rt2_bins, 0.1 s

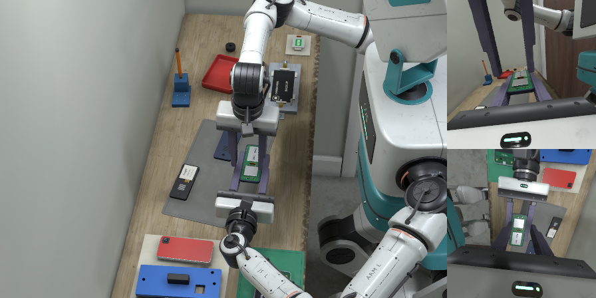R 406 24 160, 1 -1 -100, 98 -18 1, 50. L 390 -21 113, -18 -98 0, -98 18 0, 47. Base. Camera 414 1107 1428, 3 -66 -75, -100 0 -4

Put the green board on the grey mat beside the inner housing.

0 127 128 127 128 128 128 156 128 128 128 128 128 128 181 128 128 128
